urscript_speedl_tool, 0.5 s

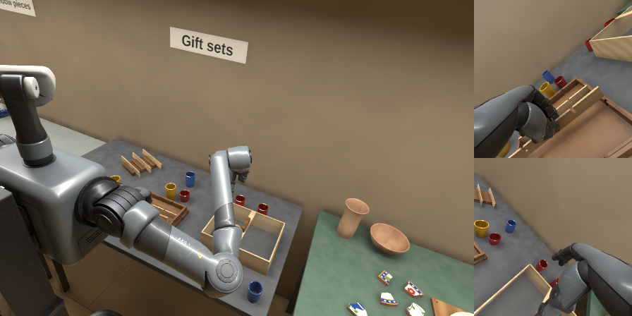R 66 647 827, -1 100 -1, 20 1 98, 96, tips 17 -13 122, 29 106 123, 6 107 125, -13 41 67. L -295 829 846, 5 99 14, -41 15 -90, 0, tips 16 -40 123, 24 -54 125, 6 -54 124, -14 -42 56. Base. Camera 1737, 6 53 85, 99 -12 0

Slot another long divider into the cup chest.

speedl(in_tool([0.000, 0.000, 0.000, 0.00, 0.00, 0.00]), a=5) # right
rq_move(0) # right
set_thumb([0.000, 0.000, 0.000]) # right
set_index([0.000, 0.000, 0.000]) # right
set_middle([0.000, 0.000, 0.000]) # right
set_ring([0.000, 0.000, 0.000]) # right
speedl(in_tool([0.001, 0.001, 0.011, -0.03, -0.01, 0.00]), a=5) # left
rq_move(254) # left
set_thumb([0.001, 0.000, 0.002]) # left
set_index([0.000, 0.002, -0.002]) # left
set_middle([0.000, 0.000, 0.000]) # left
set_ring([0.000, -0.003, -0.001]) # left
set_base([0.000, 0.000, 0.000])
